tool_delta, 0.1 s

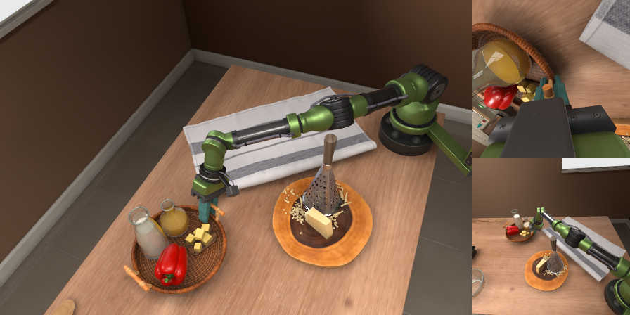R -161 909 553, -22 90 -38, 61 43 66, 15. Camera 957, -7 77 64, 100 9 0

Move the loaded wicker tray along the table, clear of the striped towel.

R501494497506501499485
